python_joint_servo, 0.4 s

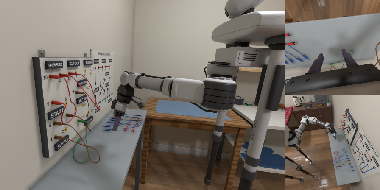R joints -70 93 90 115 -83 -79 -47, 728 93 927, 24 1 -97, 0 100 1, 60. Torso joints 652. Base. Camera 615 773 1247, 0 -97 -24, -100 -1 6
arm.servo_j([-1.215, 1.627, 1.572, 2.013, -1.442, -1.385, -0.818])
arm.gripper.move(0.060)
torso.move(0.652)
base.move(0.000, 0.000, 0.000)

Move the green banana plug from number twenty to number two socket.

arm.servo_j([-1.236, 1.571, 1.515, 2.008, -1.171, -1.125, -0.744])
arm.gripper.move(0.022)
torso.move(0.653)
